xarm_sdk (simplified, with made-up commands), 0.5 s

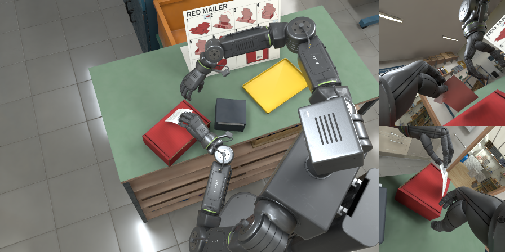R 532 -165 126, 0 0 -100, 24 97 0, 40, tips 13 13 105, 18 65 105, 4 66 105, -11 66 102, -23 68 92. L 489 -44 168, 85 -13 -50, -50 8 -86, 0, tips 13 -36 103, 18 -44 105, 4 -44 105, -10 -39 101, -23 -41 91. Base. Camera 165 423 1246, 24 -37 -90, -81 -58 2
right.set_servo_cartesian([532.2, -164.8, 125.6, 179.9, 0.0, 166.4])
right.set_gripper_position(424)
right.move_thumb(12.6, 12.8, 104.6)
right.move_index(17.8, 65.4, 105.3)
right.move_middle(3.5, 65.7, 105.1)
right.move_ring(-10.6, 66.1, 102.5)
right.move_little(-23.3, 68.1, 91.7)
left.set_servo_cartesian([488.5, -44.3, 167.7, -120.3, 0.1, -98.9])
left.set_gripper_position(0)
left.move_thumb(13.2, -35.9, 103.3)
left.move_index(17.9, -43.9, 105.3)
left.move_middle(3.5, -44.0, 104.8)
left.move_ring(-10.0, -39.2, 101.3)
left.move_little(-23.1, -40.6, 91.5)
base.move(0.0, 0.0, 0.0)

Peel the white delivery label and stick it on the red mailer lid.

right.set_servo_cartesian([532.7, -164.7, 125.1, 179.9, 0.0, 166.4])
right.set_gripper_position(429)
right.move_thumb(12.6, 12.1, 104.6)
right.move_index(17.0, 65.5, 105.3)
right.move_middle(3.5, 65.6, 105.1)
right.move_ring(-10.6, 65.9, 102.5)
left.set_servo_cartesian([489.8, -43.3, 166.6, -120.3, 0.0, -98.9])
left.move_thumb(14.6, -48.5, 98.1)
left.move_index(16.8, -33.5, 100.8)
left.move_middle(3.8, -38.3, 101.9)
left.move_ring(-9.8, -39.0, 100.7)
left.move_little(-23.1, -40.5, 91.4)
base.move(0.0, 0.2, 0.0)
